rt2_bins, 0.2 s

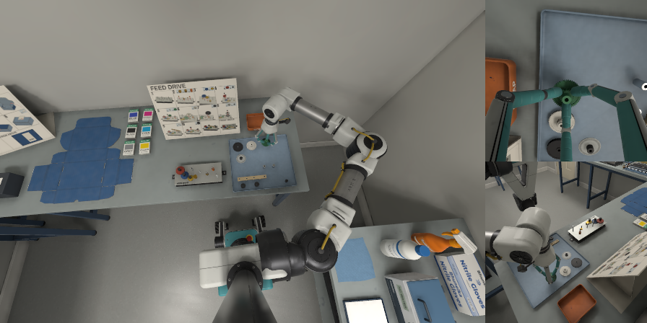R 566 -195 853, 0 0 -100, -90 43 0, 17, tips 0 -14 199, 13 8 199, -13 8 199. Base. Camera 107 -15 1790, 36 -4 -93, -12 -99 0

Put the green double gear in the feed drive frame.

0 120 150 152 128 128 128 252 128 128 128 128 128 128 128 128 128 128 128 128
